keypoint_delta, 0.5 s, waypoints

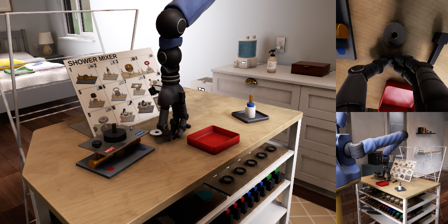R 2 397 908, 1 100 2, 58 -2 81, 14, tips 0 -20 177, 15 16 178, -15 15 178. Camera 420, -1 33 94, 100 4 0

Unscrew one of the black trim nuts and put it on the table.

R494467496486500497520499502t500495500i500507500m500508500
